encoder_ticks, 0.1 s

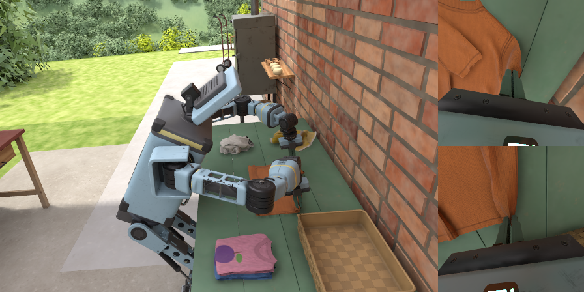R joints 116 32 -96 96 -103 79 -24, 562 -145 819, 16 -1 -99, 99 0 16, 5. L joints 123 31 -96 85 87 -82 -35, 603 168 877, 12 1 -99, 99 1 12, 2. Torso joints 362. Base. Camera 275 -1298 1717, -3 89 -45, 100 -1 -9
3368,2414,956,3138,872,2943,1774,5,3448,2397,957,3011,3039,1111,1651,2,362,0,0,2048

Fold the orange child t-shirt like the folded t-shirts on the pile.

3371,2427,953,3175,847,2938,1802,7,3460,2433,962,3103,3023,1105,1708,5,362,0,0,2048
